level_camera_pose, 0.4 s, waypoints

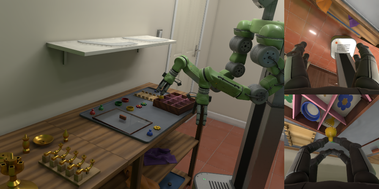R 179 549 1676, -46 89 3, -6 0 -100, 8, tips 18 -14 146, 18 10 146, -18 6 144, -18 -6 144. L 385 571 1352, 0 100 0, 4 0 100, 126, tips 18 74 147, 18 -74 147, -18 -74 147, -18 74 147. Base. Camera 657, 4 33 94, 99 -11 0
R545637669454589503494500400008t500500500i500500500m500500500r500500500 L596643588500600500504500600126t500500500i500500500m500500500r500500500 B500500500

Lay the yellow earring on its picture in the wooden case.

R545637669455589503494500400000t500508497i500489495m500494497r500506497
